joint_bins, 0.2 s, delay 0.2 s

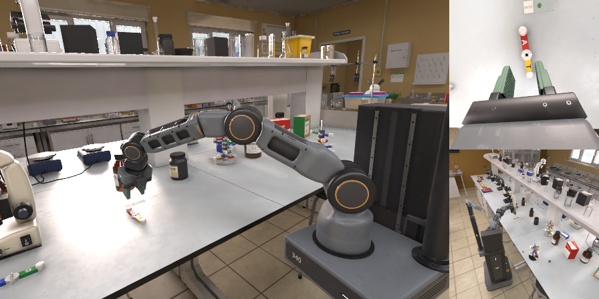R joints 41 52 56 -17 53 43, 536 -466 1014, 11 -41 -91, -97 -25 0, 40. Torso joints 521. Base. Camera 629 412 1369, -44 -86 -26, -88 47 -5

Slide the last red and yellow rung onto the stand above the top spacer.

128 129 132 127 123 130 109 128 128 128 128
